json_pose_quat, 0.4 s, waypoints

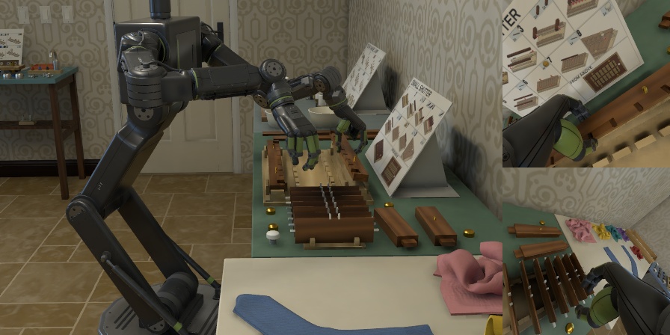R 537 -400 155, 0 0 -100, 77 -64 0, 32, tips 15 24 124, 24 70 125, 6 70 125, -10 40 67, -21 39 59. L 595 29 71, -20 -5 -98, -93 -29 20, 33, tips 16 -23 124, 24 -71 125, 6 -71 125, -10 -43 56, -22 -42 51. Base. Camera 803 -1794 588, -26 92 -30, 96 27 -2
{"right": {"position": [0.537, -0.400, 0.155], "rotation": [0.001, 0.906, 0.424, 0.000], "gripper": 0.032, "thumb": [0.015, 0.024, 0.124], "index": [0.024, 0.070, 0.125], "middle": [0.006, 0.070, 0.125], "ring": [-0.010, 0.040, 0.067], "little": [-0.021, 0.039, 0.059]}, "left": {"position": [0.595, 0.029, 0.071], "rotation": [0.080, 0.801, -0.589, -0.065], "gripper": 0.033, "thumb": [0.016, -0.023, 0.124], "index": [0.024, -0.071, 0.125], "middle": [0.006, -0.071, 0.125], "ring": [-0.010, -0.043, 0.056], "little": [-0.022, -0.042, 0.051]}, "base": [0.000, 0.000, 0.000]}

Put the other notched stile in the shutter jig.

{"left": {"position": [0.594, 0.029, 0.058], "rotation": [0.085, 0.793, -0.599, -0.065], "gripper": 0.018, "thumb": [0.018, -0.053, 0.114], "index": [0.022, -0.056, 0.121], "middle": [0.006, -0.056, 0.120], "ring": [-0.011, -0.043, 0.056]}}
